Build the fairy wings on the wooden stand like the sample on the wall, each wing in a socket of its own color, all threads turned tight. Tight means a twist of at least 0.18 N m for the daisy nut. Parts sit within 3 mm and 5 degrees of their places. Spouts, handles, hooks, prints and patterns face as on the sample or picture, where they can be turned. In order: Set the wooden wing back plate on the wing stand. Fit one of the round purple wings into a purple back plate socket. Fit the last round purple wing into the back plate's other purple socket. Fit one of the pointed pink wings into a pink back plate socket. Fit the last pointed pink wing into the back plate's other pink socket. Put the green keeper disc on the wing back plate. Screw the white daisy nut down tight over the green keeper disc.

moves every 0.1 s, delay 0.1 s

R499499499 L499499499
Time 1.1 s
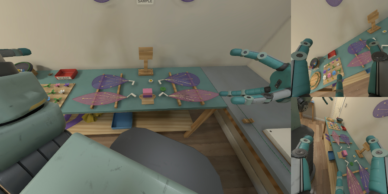C549 R561546306411529535540513591142t500418647i571541647m429541647e629588251 L397529315497534594600505501142t500582647i571459647m429459647e442468295 E523550

E490493
E465476
E436456
E418443
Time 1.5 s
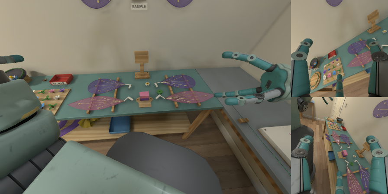C547 R556547310409529528533513593142t500418647i571541647m429541647e627589259 L391530307491534594600505508142t500582647i571459647m429459647e437469290 E518547

E422446
E446463
hold
hold
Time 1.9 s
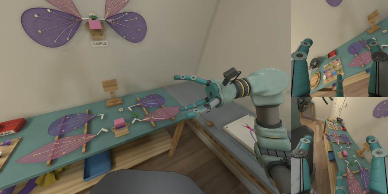C535 R531551320404529500504513599142t500418647i571541647m429541647e614593293 L374534269463534587593505537142t500582647i571459647m429459647e423473266 E501535

hold
hold
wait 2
B501500501
B505499508
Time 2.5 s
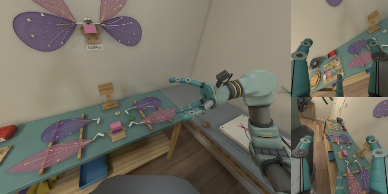C534 R529552321404529498502513599142t500418647i571541647m429541647e612593296 L373534266461534586592505539142t500582647i571459647m429459647e422473265 E500534

B512498522
B520497539
B528497553
B535496562
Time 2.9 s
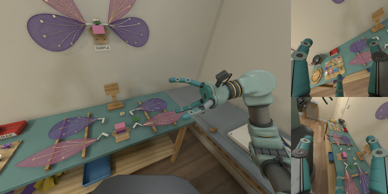C534 R529551321404529498502513599142t500418647i571541647m429541647e613593293 L373534267461533586592505539142t500582647i571459647m429459647e423474267 E500534

B538496568
B539496571
B538496570
B534496563
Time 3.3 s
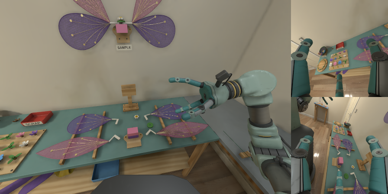C534 R528552321404529498502513599142t500418647i571541647m429541647e613593290 L373534266461534586592505539142t500582647i571459647m429459647e423474265 E500534

B528497553
B521498540
B513498525
hold
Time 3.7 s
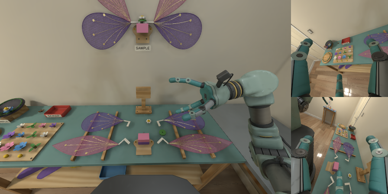C534 R529552320404529498502513599142t500418647i571541647m429541647e613593292 L373534266461534586592505539142t500582647i571459647m429459647e422473263 E500534

hold
R501498497
hold
hold
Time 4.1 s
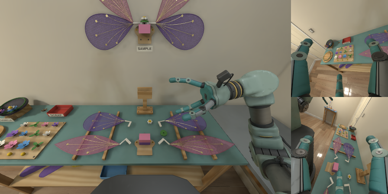C534 R529551320404529498502513599142t500418647i571541647m429541647e612593296 L373534266461533586592505539142t500582647i571459647m429459647e422473264 E500534

hold
hold
hold
hold
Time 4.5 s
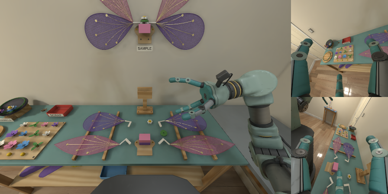C534 R529552321404529498502513599142t500418647i571541647m429541647e612593295 L373534266462534586592505539142t500582647i571459647m429459647e422473264 E500534

hold
hold
hold
R498501490495496501500t500506500i495497500m505497500 L496496494495497504500t500494500i495503500m505503500
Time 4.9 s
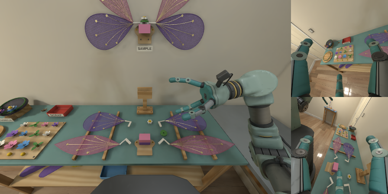C534 R529551321404529498502513599142t500418647i571541647m429541647e612593295 L373534266461534586592505539142t500582647i571459647m429459647e422473265 E500534

R496503479489490501500t500512500i490494500m510494500 L493493487490494509500t500488500i489506500m511506500
R495504465481483502500t500511500i490494500m510494500 L489486479482489516500t500488500i490506500m510506500
R496504455475478503500t500509499i491495499m509495499 L488480474475486521500t500491500i491505500m509505500
R499502450470474503500t500506500i491495500m509495500 L490472474470485525500t500494500i490506500m510505500
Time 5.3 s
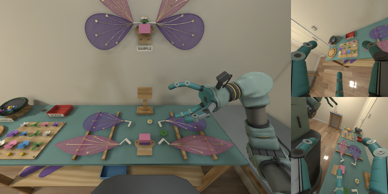C534 R528553314405527484491525596124t500430647i561535647m439535647e611595296 L370532262452539578588519544124t500570647i561465647m439465647e424475269 E500534

R503498449468472504500t500505500i490495500m510495500 L493466477468485527500t500495500i490506500m510506500
R507493451467472504500t500506500i490494500m510494500 L498460481467486528500t500495500i491505500m509506500
R511488455467472504500t500507500i490494500m510494500 L502457485467487528500t500494500i490506500m509506500
R514483460466473504500t500508500i496498500m504498500 L506454491467489528500t500493500i490506500m510506500
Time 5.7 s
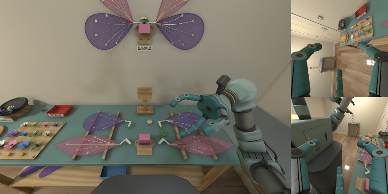C534 R529551295416509446461558571099t500438647i548528647m452528647e604603295 L368520253426545550566562542100t500562647i548472647m451472647e432485289 E500534

R516480466466473504500t500508500i496498500m504498500 L510453497466490527500t500492500i490506500m510505500
R517477474465474504500t500508500 L515452503465491527500t500491500i490506500m510506500
R517475481464475503500t500499500i495497500m505497500 L518453508465491527500t500491500i490506500m510506500
R516474490463477502500t500507500i484490498m516490498 L521453513464491527500t500491500i489506500m511506500
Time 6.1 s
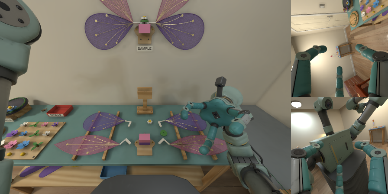C534 R535545286432485428445575537088t500447647i545526647m455526647e598609295 L370507253412537528544587521078t500553647i538478647m462478647e436495300 E500534

R513473498462479501500t500503500i500499500m500499500 L524455517464491526500t500490500i489506500m511506500
R507474507461482499500t500511499i492495499m508495499 L526456521464491525500t500488500i489506500m511506500e510559535
R500475514460484497500t500500499i508505501m492505501 L528458524463491525500t500488500i489506500m511506500
R491479521459487494500t500498500 L529461527463491524500t500487500i490506500m510506500
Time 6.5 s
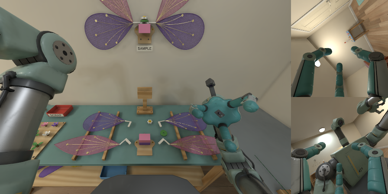C534 R539535287450451429442580485072t500454646i537521646m463521646e593618290 L379491259401515505514597481047t500538647i524486647m476486647e440516315 E500534

R482483527459490491500i507504500m493504500 L530463530463490524500t500487499i495503499m505503499
R473489533459494487500 L531465532463489523500t500487499i496502499m504502499
R465494537460497484500 L531467533463487523500t500497499i495503498m505503498
R459502539461500481500 L532469535464486523500t500492497i486508494m514508494
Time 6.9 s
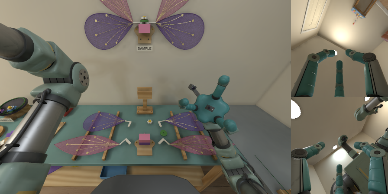C534 R532530297448430451455571446085t500449647i544525647m456525647e594620286 L388479268401490492496582444027t500524646i517490646m482490646e439533321 E500534

R455508540462502479500 L532471536464485523500t500498500i500501500m501500500
R453516542463505477500 L532473537465483523500t500491497i492505496m508504496
R453522543464507477500 L532474537465482523500t500501502i507496503m493496503
R455528544464509476500 L532476538467480524500t500499500i499500500m500501500
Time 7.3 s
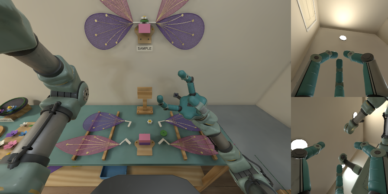C534 R516534311430431482469553421085t500449647i544525646m456525646e602616285 L399469280409461485492552415013t500518644i511494643m489493643e431548322 E500534

R458533545464510477500 L531477539467479524500t500494498i493504496m507505496
R462538545464512477500 L530479541469478524500t500500501i504497502m496498502
R468542546465514478500 L530480542470478525500
R475545546465517479500 L529482543471477526500
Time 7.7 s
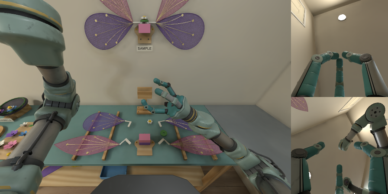C534 R503546326414450514469526409085t500449647i544525646m456525646e609605288 L409461293426434484505519402017t500518646i513492645m486493645e419558320 E500534

R481548545465518480500 L528484544472476527500
R487550543465520481500 L526486546473476527500
R493552542465520483500e502463521 L525489548474476528500i501500500
R498553538465521484500e496470521 L524491549475476529500
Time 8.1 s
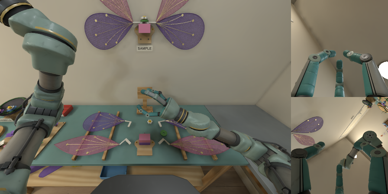C534 R497562341413480545454499411085t500449647i544525646m456525646e613592294 L419456308452413492529493405023t500520647i517490647m483490647e403561313 E500534

R500554533464521484500e490475523 L522495550476477531500
R501555526464520485500e484479524 L520499552476477532500
R501557520463520485500 L518503552477478533500
R501558511463518485500 L516509553477480534500
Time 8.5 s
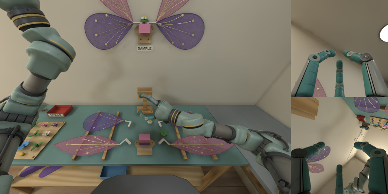C534 R498581352425515564434476429085t500449647i544525646m456525646e610585301 L426455326484402508557484419024t500520647i517490647m483490647e387559302 E500534

R500558504462517484500 L515514553477482536500
R499556494462515484500 L513522552477485537500
R498555486462513483500 L513529550478487538500
R500551478462512482500 L513538547477490538500
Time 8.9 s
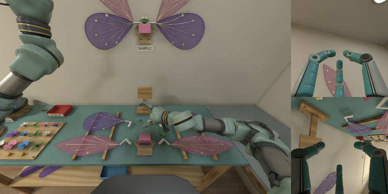C534 R498598353439549563420464451085t500449647i544525646m456525646e604581307 L431460342514405530574490433024t500520647i517490647m483490647e377555292 E500534

R502548472462512481500 L514546544477492539500
R506541466463512480500 L516556540477495539500
R510535463464513479500 L518562536477498538500
R512525466470511481500 L517559528480499533500
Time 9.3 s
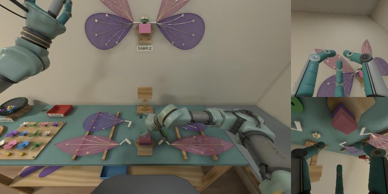C534 R499615344460581543408467476085t500449647i544525646m456525646e594573315 L436476357545428553580506441024t500520647i517490647m483490647e369552281 E500534

R512517472476510484500 L514549520484500526500
R509509481485506489500 L511532510490501517500
hold
L504505500
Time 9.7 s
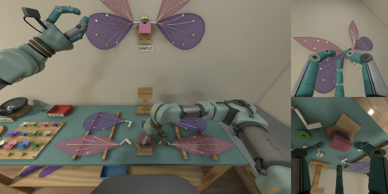C534 R503621335478595524402480493085t500449647i544525646m456525646e586564320 L440492364561453563577517439024t500520647i517490647m483490647e367551277 E500534

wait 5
R501498499
hold
R501498498
hold
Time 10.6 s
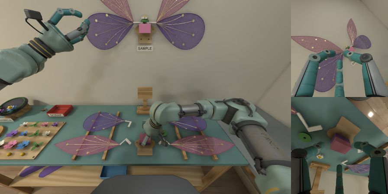C534 R503621334480595523402481493085t500449647i544525646m456525646e585563320 L441493365562455564576518438024t500520647i517490647m483490647e367552277 E500534

hold
hold
R501502500 L506511502497500505500
R500505501 L509525505493501511500
R498512502 L514547509488502520500
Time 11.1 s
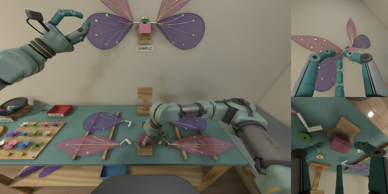C534 R503622334480595523402481493085t500449647i544525646m456525646e585563320 L441495365563457564576519438024t500520647i517490647m483490647e367552277 E500534

R497517504500500501500 L517564512485503526500
R496522505 L519576512482504530500
R496524505 L519582510482504531500
R496525505 L517584507482505532500
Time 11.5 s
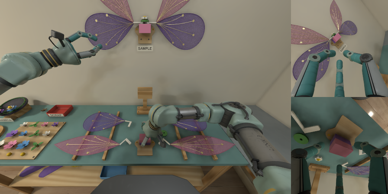C534 R502627336479595522402480493085t500449647i544525646m456525646e584567320 L446516369573486567568527432024t500520647i517490647m483490647e367553277 E500534

R496523504 L514585504482505532500
R496520504 L511586501483505533500
R496517503 L508584499484504532500e510493515
R497512502 L505572498486504529500
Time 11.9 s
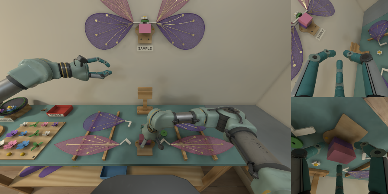C534 R500635338479595522402480493085t500449647i544525646m456525646e582575319 L451548371574529561551535421024t500520647i517490647m483490647e369552280 E500534

R499508501 L502557497489503523500
R500504500 L501535497493502515500
hold
hold
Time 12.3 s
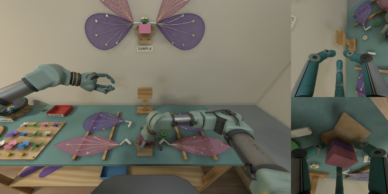C534 R499638338479595523402480493085t500449647i544525646m456525646e582577319 L451563370568549555542536417024t500520647i517490647m483490647e370551282 E500534

L501501499
hold
hold
hold
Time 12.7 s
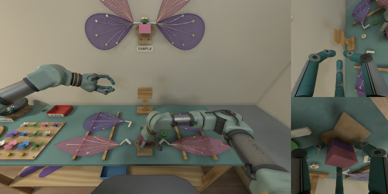C534 R499638338479595523402480493085t500449647i544525646m456525646e582577319 L451565370567550555541536416024t500520647i517490647m483490647e371551283 E500534

hold
hold
L501498498
L502497497
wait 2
L502497498
hold
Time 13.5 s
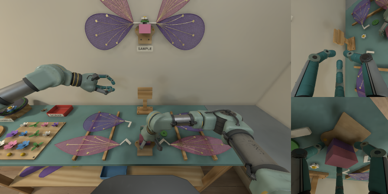C534 R499638338479595523402480493085t500449647i544525646m456525646e582577319 L451564370567550555541536416024t500520647i517490647m483490647e370551283 E500534

hold
hold
Rt500502500i498499500m502499500 L501510498498501505500
Rt500505500i495498500m505498500 L499523497496501510500
L497541496493502518500
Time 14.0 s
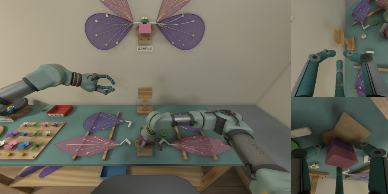C534 R499638338479595523402480493085t500450647i544525646m456525646e582577319 L451564370567551554541536416024t500520647i517490647m483490647e371551283 E500534

Rt500505500i496498500m504498500 L494554495491503525500
Rt500505500i496497500m504497500 L489562494489504531500
Rt500505500i496497500m504497500 L485564493489504534500
Rt500505500i496497500m504497500 L480562493490504536500
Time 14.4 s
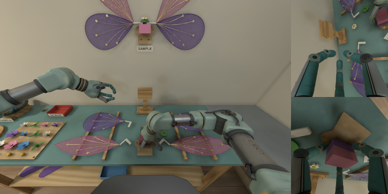C534 R499638338479595523402480493073t500456647i539523646m461523646e582577319 L449581369554570547530536412024t500520647i517490647m483490647e373550287 E500534

Rt500505500i496498500m504498500 L478557493491504535500e520493522
Rt500505500i496498500m504498500 L478545494493503531500e519493520
Rt500505500i496498500m504498500 L481533496495502525500e516493516
Rt500505500i496498500m504498500 L488519497497501516500
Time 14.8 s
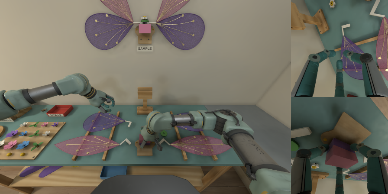C534 R499638338479595523402480493062t500462647i534520647m466520647e582577319 L441600366526589536513534407024t500520647i517490647m483490647e378548293 E500534

Rt500500499i496498500m504498500 L494508498499501509500
Rt500499500i496498500m504498500
Rt500498500i496498500m504498500
Ri499500500m501500500
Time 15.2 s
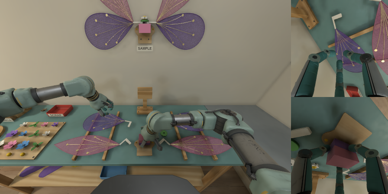C534 R499638338479595523402480493055t500464646i530517647m470517647e581577319 L438605366514593534507533406024t500520647i517490647m483490647e381546295 E500534

Rt500510498i488493496m512493496 L501499499
Rt500519494i477487490m523487490
Rt500525490i469482483m531483483
Ri470485484m530485484
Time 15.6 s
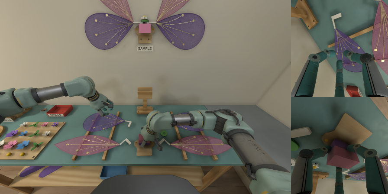C534 R499638338479595522402480493047t500469646i528514646m472514646e581577319 L438605366513593534506533406024t500520647i517490647m483490647e381546295 E500534

Rt500520492m531485484
Ri470488485
Ri470489486
R501498499m531485483
R501494499
R501487499501500500500i470489485m530485484
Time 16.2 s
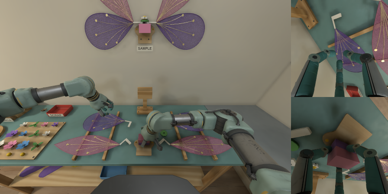C534 R499638338479595522402480493045t500470645i527513645m472515646e582577319 L438605366514593534507533406024t500520647i517490647m483490647e381546295 E500534

R501477501504500501500
R501468503508500501500
R501460507513499502500t500517493i469490485
R501456511518498503500
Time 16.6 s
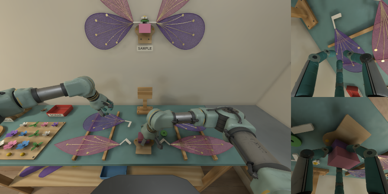C534 R499633339478594525402480493044t500471645i527513645m472515646e582573320 L438605366514593534507533406024t500520647i517490647m483490647e381546295 E500534

R501457517521498503500
R501458521524498503500i469491485m531486484
R501459525525498503500
R501460526525498503500
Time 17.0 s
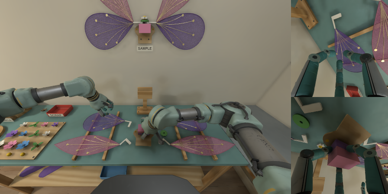C534 R499619344475586544403479486044t500471645i526513645m472515646e584567320 L438605366514593534507533406024t500520647i517490647m483490647e381546295 E500534

R501460526525498503500
R501461526525498502500
R501461526526499502500
R501461527526499502500t500516494i468492485
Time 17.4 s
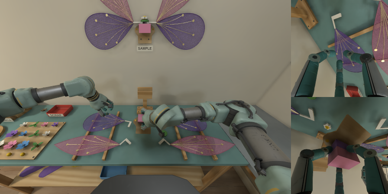C534 R499607354471570565404481478044t500472645i526514645m472515646e586565320 L438605366514593534507533406024t500520647i517490647m483490647e381546295 E500534

R501461527526500501500
R501461527525500501500
R501463528525501501500
R501466530525501501500
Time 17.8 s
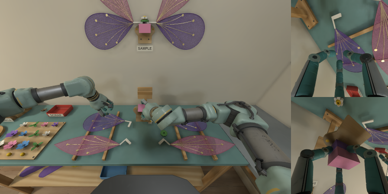C534 R499594363470549582405486473044t500472645i526515645m471515646e587566319 L438605366514593534507533406024t500520647i517490647m483490647e381546295 E500534

R502470533526501500500t500514494m532486483
R502473536526501500500
R502476539526502500500
R502478541526502500500e492505502
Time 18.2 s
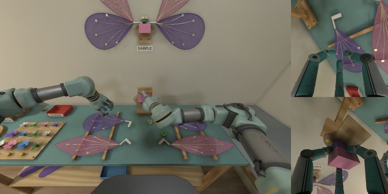C534 R499584374470525592405493471044t500472645i526515645m471515646e587568319 L438605366514593534507533406024t500520647i517490647m483490647e381546295 E500534

R502479541525503500500e490505503
R502479541525503500500t500513495i468492484m533487483e487504504
R502480538523503500500
R503483534521503500500
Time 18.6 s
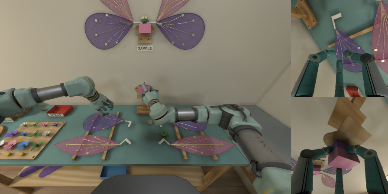C534 R499577388473499596404500473044t500472645i526515645m471516646e584570320 L438605366514593534507533406024t500520647i517490647m483490647e381546295 E500534

R502486525516502499500
R502490517511502499500
hold
R501496503503501500500
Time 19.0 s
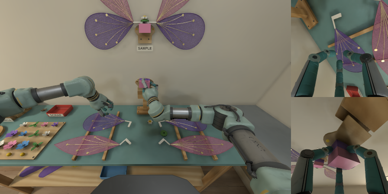C534 R500572397476480595403505476044t500472645i526515645m471516646e580572320 L438605366514593534507533406024t500520647i517490647m483490647e381546295 E500534

R501497500
R501497499501500501500t500512496i467492484m534488483
hold
R501498499
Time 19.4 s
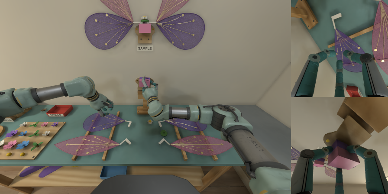C534 R500571399477478595403506477044t500472645i526515645m471516646e579572321 L438605366514593534507533406024t500520647i517490647m483490647e381546295 E500534

Rt500511496
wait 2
R502499501500500499500 L504501500499501501500
R502500504499500497500i467493484m534489482 L508504502498502501500
R503500507499500496500 L515510505495504503500
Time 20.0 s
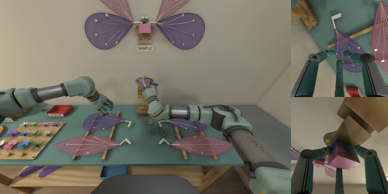C534 R500572399476478595403506477044t500472645i526515645m471516646e579572321 L438605366513593533506533406024t500520647i517490647m483490647e381546295 E500534

R504501508498500496500 L523516508492506504500
R503502506t500510496 L532523512489509507500
R502503503i467494485 L539528516487511508500
R501505500m535489482 L543531518486512509500
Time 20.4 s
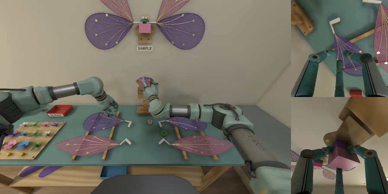C534 R500572402475480595403510477045t500472645i526515645m471516646e580571321 L445611369511597524498524403024t500520647i517490647m483490647e388547302 E500534

R501506500 L544533518486512509500
R501507499i468493485 L541530516487511508500
R501506499m535490482 L535526513489510507500
R501505499t499509497m536490482 L527519509492508505500
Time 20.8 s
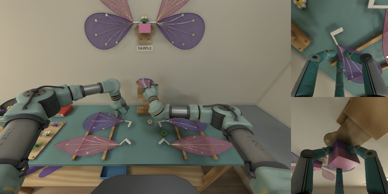C534 R500575402475481595403510477045t500473645i525516645m471516646e579572321 L457622375504600507484508402024t500520647i517490647m483490647e408551315 E500534

R501503499 L518513505495505503500
R500502499 L510506502497503502500
hold
Rt499508497
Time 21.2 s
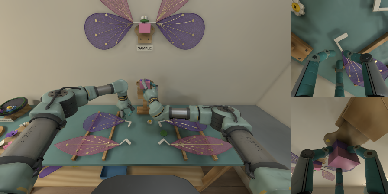C534 R500577402475481595403510477045t500473645i526516645m471516646e579573320 L463626377500600500478500403024t500520647i517490647m483490647e421555320 E500534

Rt499508497m536491482
Rt499508497
Rt499508497
Rt499508497
Rt499508497
Rt499508497i468492485
Rt499508497
Rt499508497m537491481 L499499499
Rt499507497
Rt499507497
Rt499507497 L499499499
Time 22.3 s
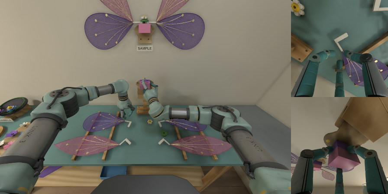C534 R500577402475481595403510477045t500472644i526516645m471516646e579573320 L463627377500600500478500403024t500520647i517490647m483490647e422555320 E500534

Rt499507498
Rt499507498
Rt499507498 L500498499
Rt499507498
R500499499t499507497 L501500499
R500500499501500500500t499507497 L501503499
R500503498t499507498m537492482e496502501 L502509499
